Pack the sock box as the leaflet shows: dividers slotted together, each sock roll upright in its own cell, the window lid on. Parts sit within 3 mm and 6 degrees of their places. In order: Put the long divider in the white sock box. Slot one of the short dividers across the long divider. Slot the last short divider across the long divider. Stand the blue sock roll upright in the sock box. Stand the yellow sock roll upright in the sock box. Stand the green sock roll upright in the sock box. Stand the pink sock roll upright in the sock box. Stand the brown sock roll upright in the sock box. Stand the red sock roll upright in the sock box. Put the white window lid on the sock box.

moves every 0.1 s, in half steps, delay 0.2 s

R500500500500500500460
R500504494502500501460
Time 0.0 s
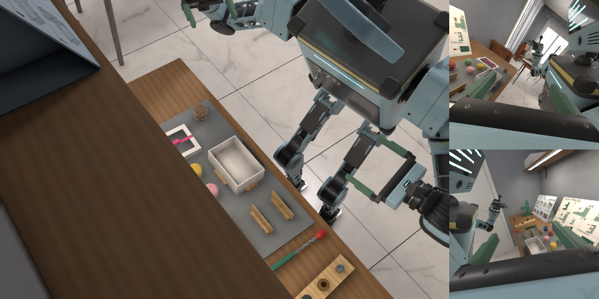C558 R494715496532507406406495467110e505780572 L583728396430507572566466567110e662785381

R503510484504500501460
R506520464509498505460
R510534442514496507460
R511544426518496509460
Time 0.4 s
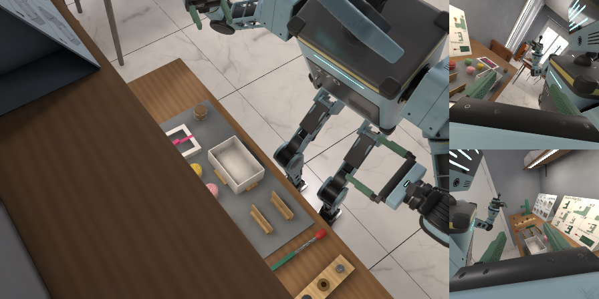C558 R495717492533511406406494467063e504779572 L583728396430507572566466567110e662785381

R513548415520496509472
R515550410522494510500
R515552410522494510500
R513546420520496509500e449408507
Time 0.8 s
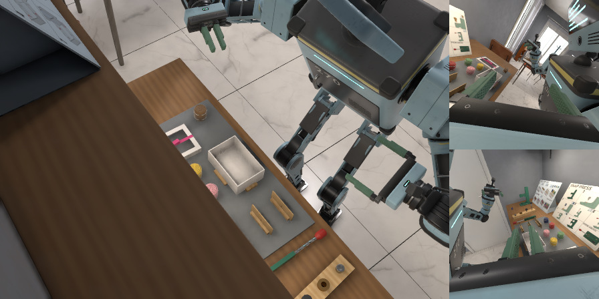C558 R498727474535527410408494462020e497769574 L583728396430507572566466567110e662785381

R512536436516496508500e454408503
R508532446514498507500e460442482
R508532448513498507500e463490449
R509534439514496507500e461528412
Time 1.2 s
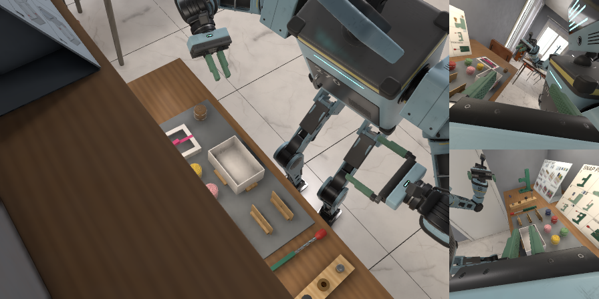C558 R500736460535541416409493459020e487753573 L583728396430507572566466567110e662785381

R509536433516496508500e464536398
R513538428518496510500e467526395
R513544420519496511500e472520386
R513550414521496512500
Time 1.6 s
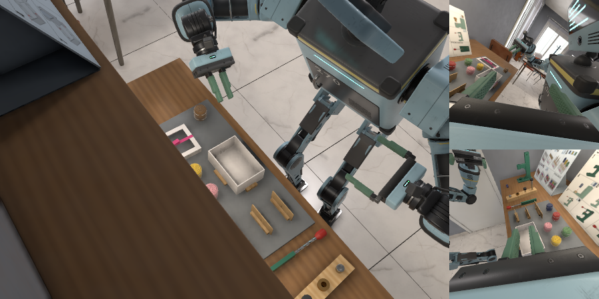C558 R502745446535553422411493455020e479759552 L583728396430507572566466567110e662785381

R514550412521496512500
R513550414521496512500
R513550414522496510500
R513550414524496510500
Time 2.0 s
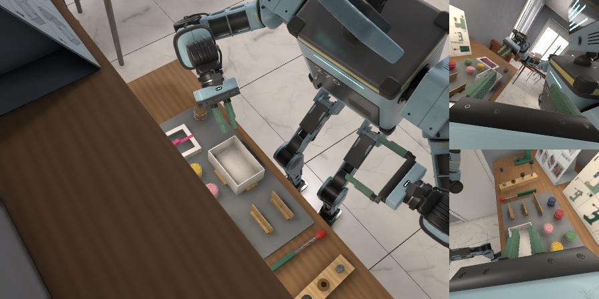C558 R504756427532567433413494451020e476761527 L583728396430507572566466567110e662785381

R511550413523496512500
R511550413521494512500
R513550414522494510500
R513550414522496510500
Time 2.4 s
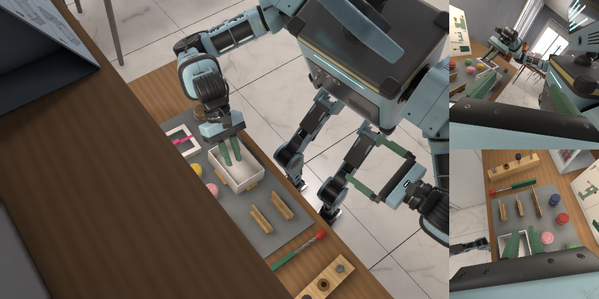C558 R507767408529580448416496447020e479759503 L583728396430507572566466567110e662785381

R513550414521496512500
R512548417519496511500
R510544423518496509500
R509536439514498507500
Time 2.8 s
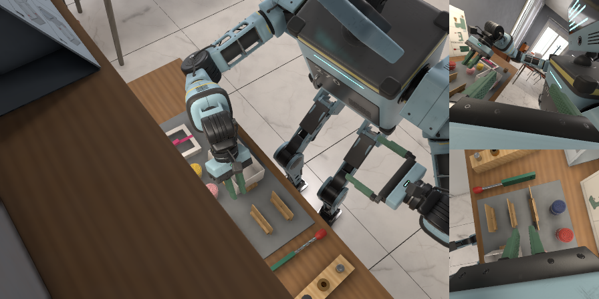C558 R509777390524590463418498443020e488753482 L583728396430507572566466567110e662785381

R506524458509498505500
R502512477506500502500
R501506492502500501500
hold
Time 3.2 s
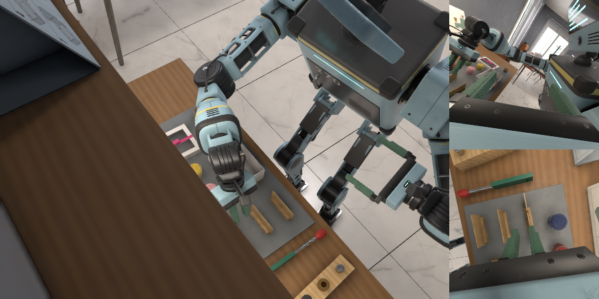C558 R511783380521594472419500442020e496749470 L583728396430507572566466567110e662785381

hold
hold
R503504491
R508510477500502500500
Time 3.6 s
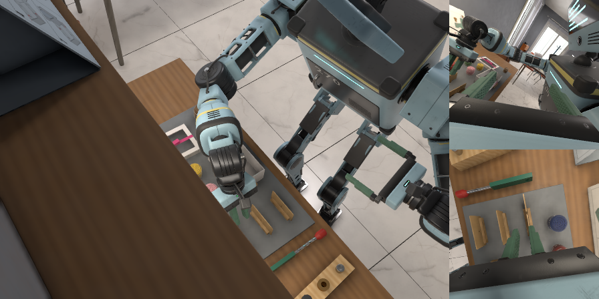C558 R511783380521594471419500442020e496749470 L583728396430507572566466567110e662785381

R516520461500504500500
R519530452500504500500
R514542460
R507548481
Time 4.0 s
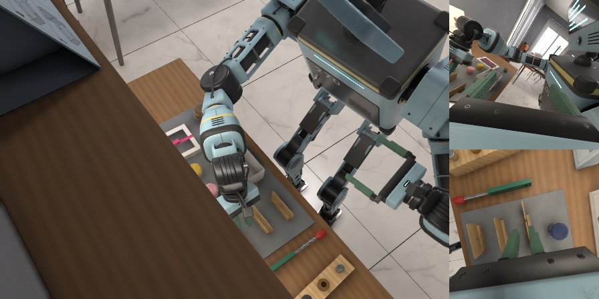C558 R513787372520594471417500443020e503748464 L583728396430507572566466567110e662785381

R502542494
R500526500
R500514500500502500500
hold
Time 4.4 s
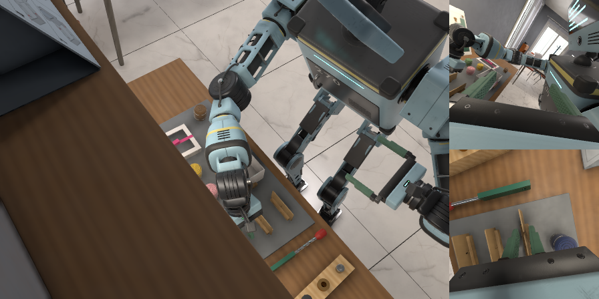C558 R514796370520594471417500444020e506751462 L583728396430507572566466567110e662785381

hold
R500500500500500500480
hold
hold
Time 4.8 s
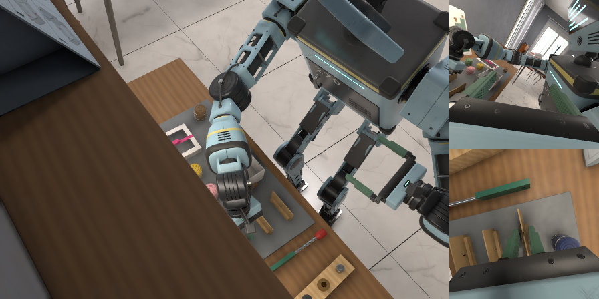C558 R514796370520594471417500444018e506751462 L583728396430507572566466567110e662785381

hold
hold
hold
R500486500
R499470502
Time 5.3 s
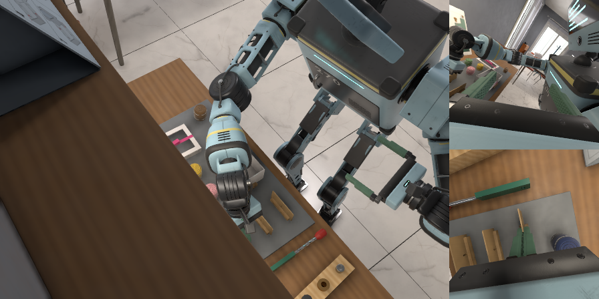C558 R514796370520594471417500444001e506751462 L583728396430507572566466567110e662785381

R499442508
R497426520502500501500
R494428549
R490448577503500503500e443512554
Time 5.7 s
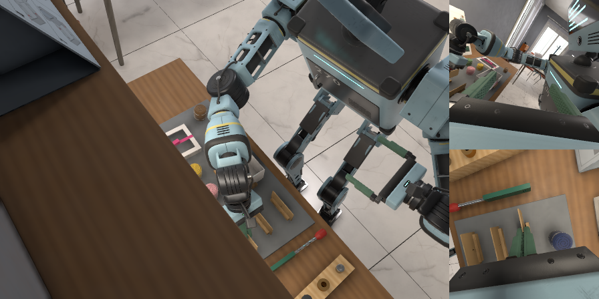C558 R514785372519594471417500444002e503747463 L583728396430507572566466567110e662785381

R486472599
R490492607
R489500611504498499500
R489502611
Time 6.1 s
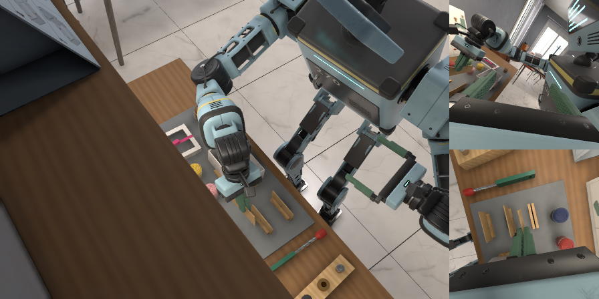C558 R512778391518594471417499445001e490751478 L583728396430507572566466567110e662785381

R489502609504500501500
R491502611504500501500
R491504605
R491504592
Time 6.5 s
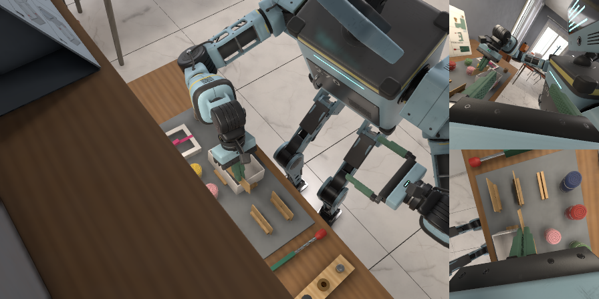C558 R510778415517595473417499444001e480755496 L583728396430507572566466567110e662785381

R494506566
R496508541504500501500
R500506519
hold
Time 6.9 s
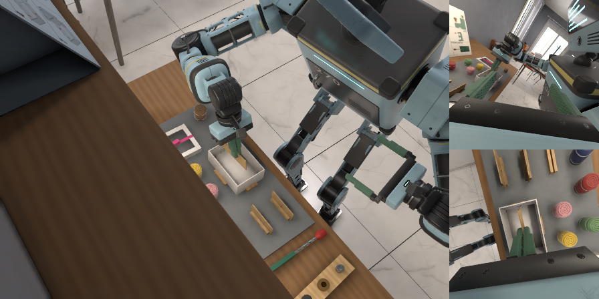C558 R509779429516595474417499444001e476757509 L583728396430507572566466567110e662785381

hold
hold
R501502498502498501500
R504502495505498504500
R508502488510500508500
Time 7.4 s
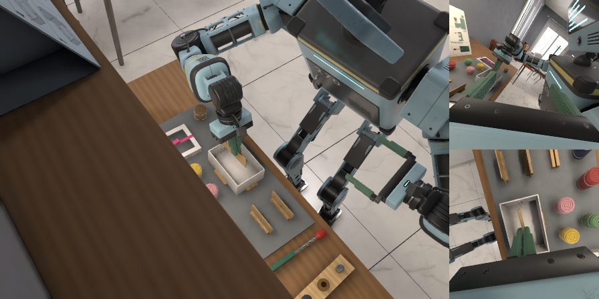C558 R509779430516596476417500444001e476757509 L583728396430507572566466567110e662785381

R512502483515500512500e506476451
R515502482519500513500e504460446
R514502484517500512500e505454451
R511502487512500508500e504464465
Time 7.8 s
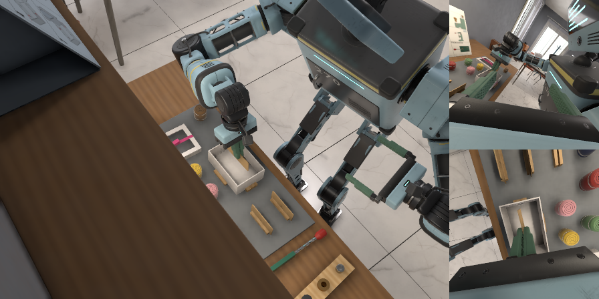C558 R511780427509599486417500444001e477752500 L583728396430507572566466567110e662785381

R505500493509500505500e501474479
R501502498
R501500498
hold
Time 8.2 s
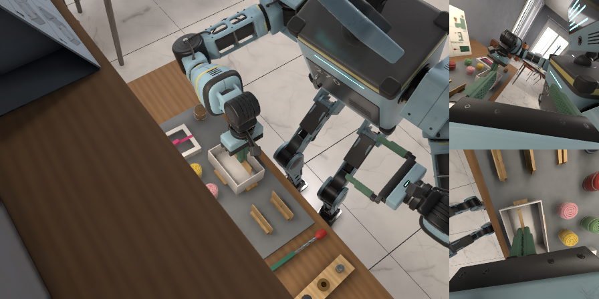C558 R513780425505600493417500444001e478746495 L583728396430507572566466567110e662785381

hold
R500504500e497494503
R500508500e496490505
R500510500e496490505
R500512500e496492505
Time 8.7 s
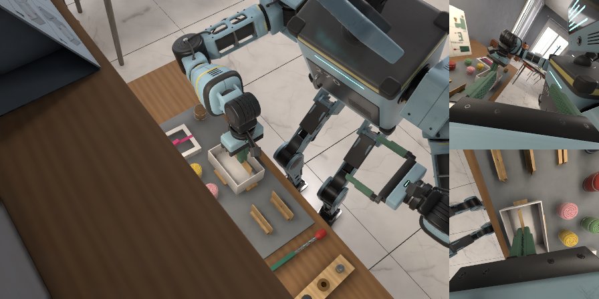C558 R513781425505600493417500444001e478745495 L583728396430507572566466567110e662785381

R503512499e497496503
R503510497
R501510496
R501512498498500499500
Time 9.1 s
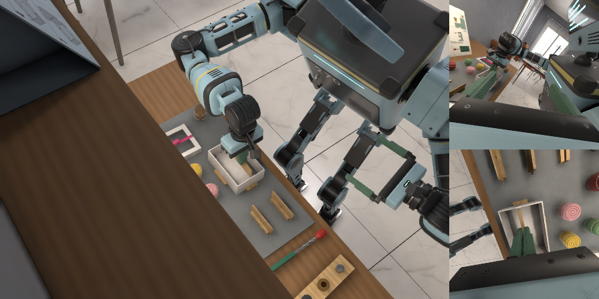C558 R513783425505600493417500444001e477744495 L583728396430507572566466567110e662785381

R499516502494500498500
R499520504493500495500
R499522502493500495500
R499524502495500496500
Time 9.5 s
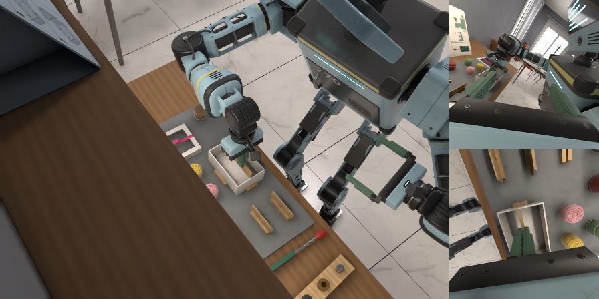C558 R513786425506599491417499444001e477747498 L583728396430507572566466567110e662785381

R500528500
R500530500
R500528500
R500522500
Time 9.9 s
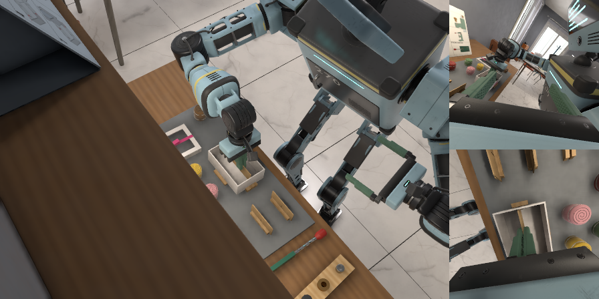C558 R513792425508599488417500444001e477750500 L583728396430507572566466567110e662785381

R500512500
hold
hold
R500506500500500500512
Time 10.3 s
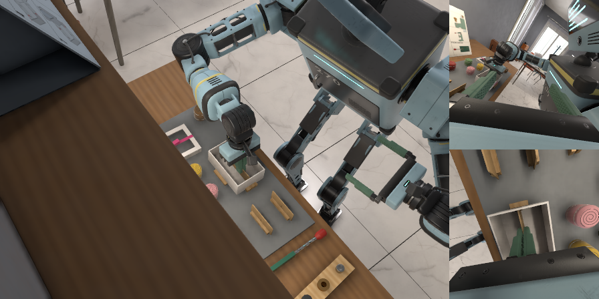C558 R513795425507599488417499444001e477751500 L583728396430507572566466567110e662785381

hold
hold
hold
hold
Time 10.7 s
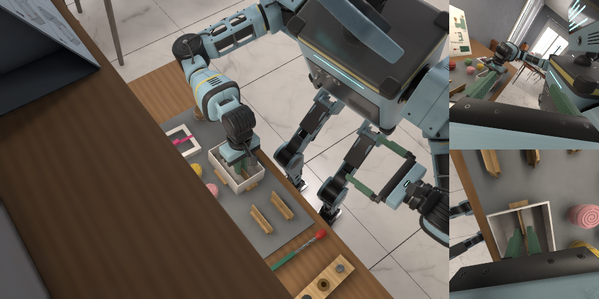C558 R513796425507599488417499444013e477752500 L583728396430507572566466567110e662785381

hold
R500488500
R500472500
R501450496497500497500
R505436487495500496506
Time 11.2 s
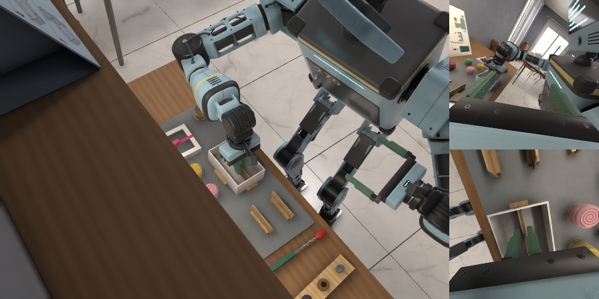C558 R513793425508599488417499444013e477750500 L583728396430507572566466567110e662785381

R514448454492500493500
R524472419488500492500
R528490402486500491500
R529496400486500491500
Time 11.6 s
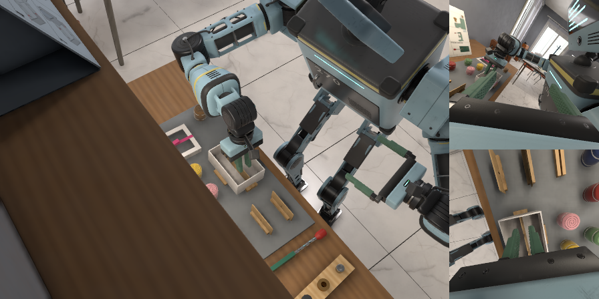C558 R516783415512598482417500444019e479747493 L583728397430507572566466567110e662785381

R528502408488500492500
R524508419488502492500
R516512442491502495500
R510512465494500498500
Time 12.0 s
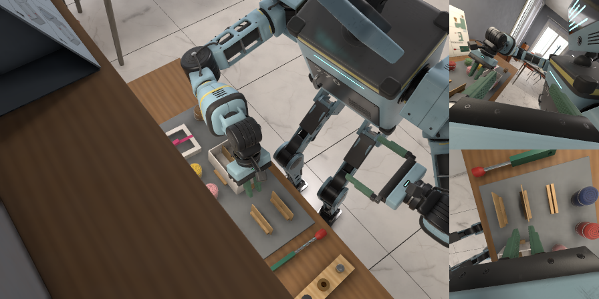C558 R521783396518595473417500444019e487748481 L583728396430507572566466567110e662785381

R503506484496500499500
R499502496
hold
hold
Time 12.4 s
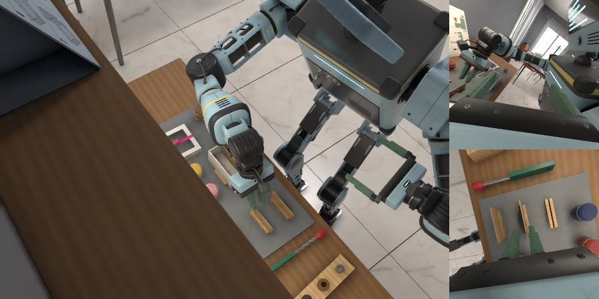C558 R522784391520594471417500444019e489749478 L583728396430507572566466567110e662785381

R501512498
R503526497
R504542495
R504548495
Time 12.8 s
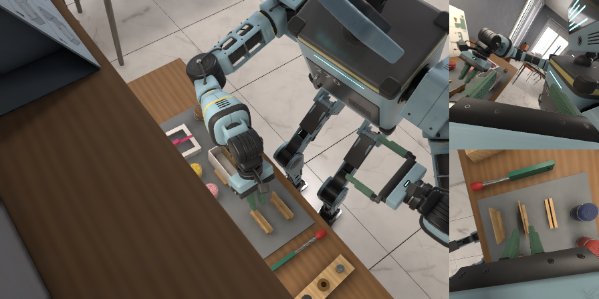C558 R523787391519594471417500444019e489750478 L583728396430507572566466567110e662785381

R503542499
R502528501499500502500
R500514500
hold
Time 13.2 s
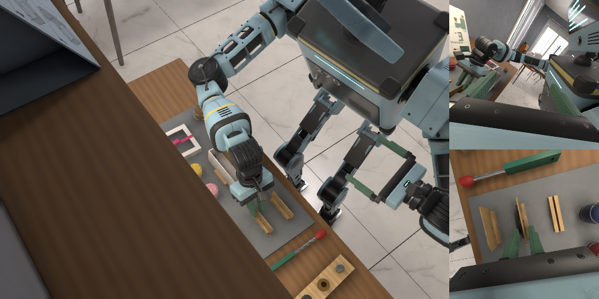C558 R523796390519594471417499444019e490754478 L583728396430507572566466567110e662785381

hold
R500500500500500500480
hold
hold
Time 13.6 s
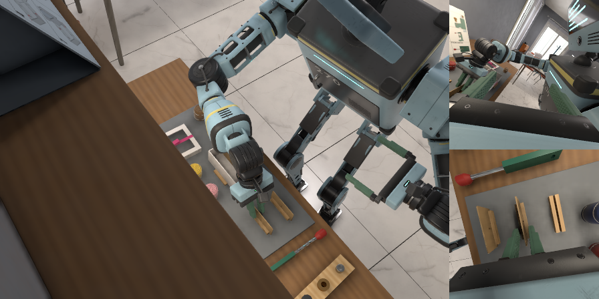C558 R523796390519594471417499444009e490754478 L583728396430507572566466567110e662785381

hold
hold
hold
R500486500
R500472500500502500500
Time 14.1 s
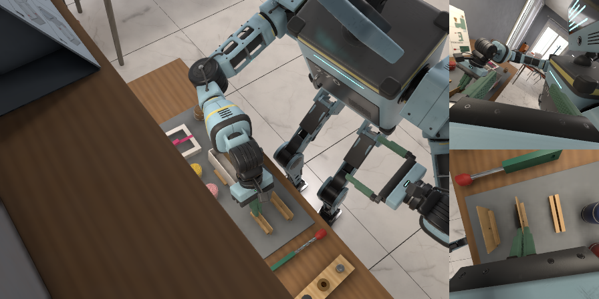C558 R523796390519594471417499444001e490754478 L583728396430507572566466567110e662785381

R499462502500512500500
R497458503503522499500
R494456504503532499500
R495460509502536501500
